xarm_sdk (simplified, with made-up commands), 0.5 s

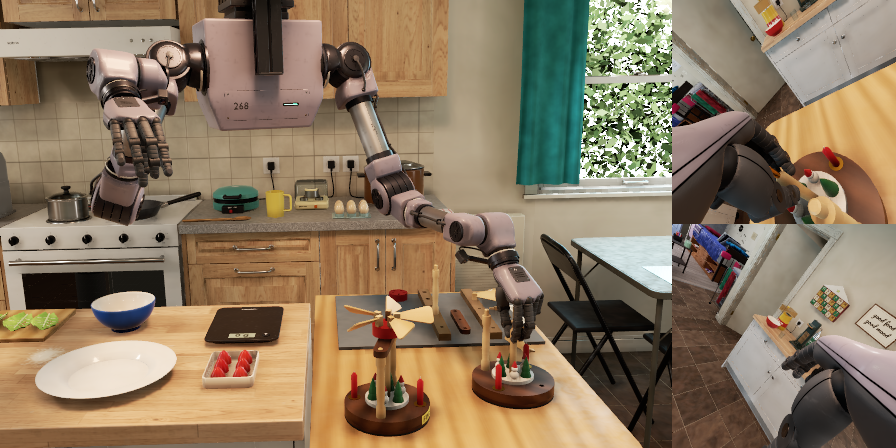R 549 -320 1351, 25 4 -97, 95 16 26, 96, tips 15 -12 123, 26 105 124, 5 106 125, -16 106 122, -40 102 103. L 576 360 983, 3 -1 -100, -100 3 -3, 10, tips 16 -35 124, 22 -60 126, 5 -59 125, -12 -43 56, -28 -40 51. Base. Camera 1594 -406 1485, -91 35 -21, 36 93 -2
right.set_servo_cartesian([549.1, -320.1, 1350.7, 165.1, 0.0, 99.8])
right.set_gripper_position(850)
right.move_thumb(15.0, -12.1, 123.1)
right.move_index(25.9, 105.4, 124.4)
right.move_middle(5.0, 106.3, 125.3)
right.move_ring(-16.1, 106.2, 121.7)
right.move_little(-39.7, 102.0, 103.2)
left.set_servo_cartesian([576.2, 359.9, 982.6, -178.1, -0.3, -91.9])
left.set_gripper_position(88)
left.move_thumb(16.0, -34.8, 123.9)
left.move_index(21.6, -60.4, 125.7)
left.move_middle(5.0, -59.0, 125.0)
left.move_ring(-11.8, -43.2, 55.9)
left.move_little(-27.8, -40.3, 51.0)
base.move(0.0, 0.0, 0.0)

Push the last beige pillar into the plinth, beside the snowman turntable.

right.set_servo_cartesian([549.1, -320.1, 1350.9, 165.1, 0.0, 99.8])
left.set_servo_cartesian([576.3, 359.9, 982.7, -178.1, -0.3, -91.9])
left.set_gripper_position(238)
left.move_thumb(14.9, -26.0, 123.9)
left.move_index(22.0, -67.7, 124.6)
left.move_middle(5.0, -68.0, 125.0)
left.move_ring(-11.6, -40.7, 64.2)
left.move_little(-26.7, -37.9, 58.0)
